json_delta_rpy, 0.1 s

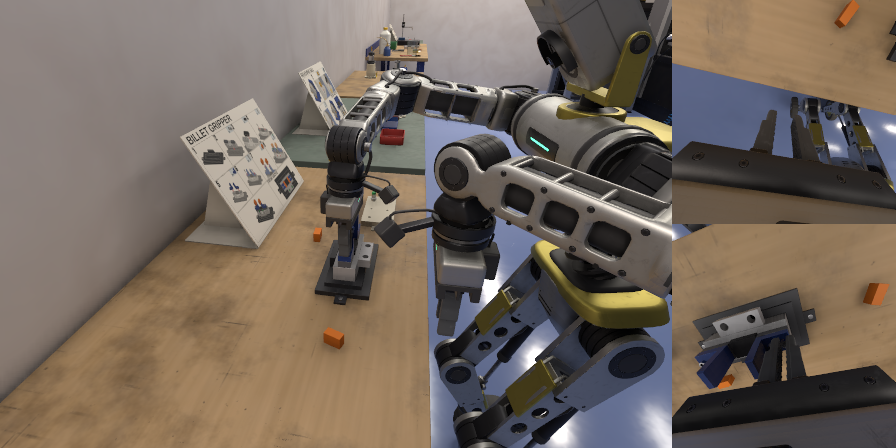R 459 36 93, 0 0 -100, 23 97 0, 8. L 330 300 152, 0 0 -100, -17 -99 0, 21. Base. Camera 466 697 507, 1 -88 -48, -100 -2 0

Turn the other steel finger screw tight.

{"right": {"rotation": {"roll": -0.2, "pitch": 0.2, "yaw": -11.8}, "grip": 0.00}}
